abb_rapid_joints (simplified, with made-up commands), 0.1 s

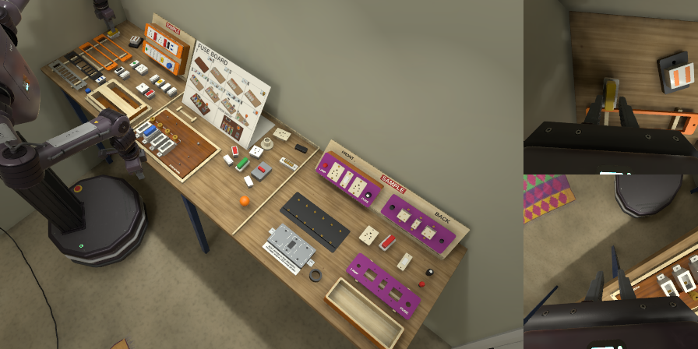R joints 115 67 -129 112 -72 3 -48, 419 -334 131, 0 0 -100, 0 100 0, 24. L joints 85 74 -114 47 -67 18 -84, 383 683 59, 0 0 -100, 49 -87 0, 28. Torso joints 807. Base. Camera 623 -1163 1270, 17 51 -85, 95 -31 0
T_ROB_R: MoveAbsJ [115.5,66.9,-129.3,111.7,-71.8,3.5,-48.0], v10, fine, tool0;
T_ROB_R: g_MoveTo 24.0;
T_ROB_L: MoveAbsJ [84.7,74.3,-113.8,47.1,-66.8,18.3,-83.8], v10, fine, tool0;
T_ROB_L: g_MoveTo 27.6;
Set_torso [807.3];
Set_base [0.0,0.0,0.0];

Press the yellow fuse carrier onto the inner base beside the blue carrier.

T_ROB_L: MoveAbsJ [83.4,73.7,-113.9,46.5,-65.7,19.1,-83.5], v60, fine, tool0;
Set_base [0.1,-0.1,0.0];
